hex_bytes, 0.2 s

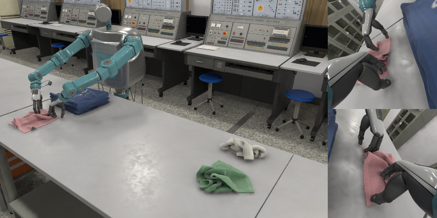R -819 774 1655, 1 100 -3, 16 -3 -99, 63, tips 15 7 125, 21 86 126, 4 86 125. L -671 782 1579, -3 100 0, 99 3 -10, 27, tips 15 -26 124, 21 -68 125, 5 -68 125. Base. Camera 1598, 0 42 91, 100 0 0

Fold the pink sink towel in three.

804803818800800800579800800800800800800800800800800800800800800800B498008008008008008007F0801805800800800
